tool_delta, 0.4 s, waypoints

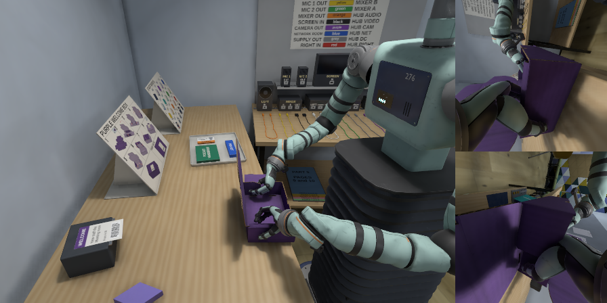R 82 569 727, -79 62 -1, 3 3 -100, 0, tips 12 31 103, 17 41 104, 2 41 103. L 86 550 534, -61 78 15, 0 18 -98, 40, tips 13 -13 105, 18 -66 106, 4 -65 105. Base. Camera 590, -1 48 88, 100 2 0

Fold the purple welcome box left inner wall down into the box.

R507499503500505500500t504526487i499481489m502493496 L498498499503502498502t500501500i500500500m500499500 B500500500
